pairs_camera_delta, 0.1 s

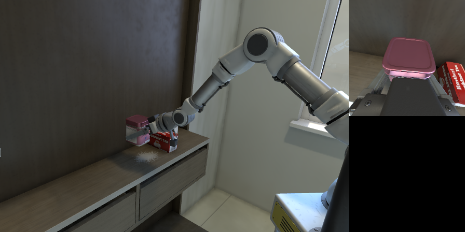R -153 72 1030, -76 30 58, 52 -25 82, 73. Camera 543, 7 -94 -33

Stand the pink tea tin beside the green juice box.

position x=+33 y=-33 z=+36 rotation rx=+0.0 ry=+0.7 rz=+0.3 grip=-6
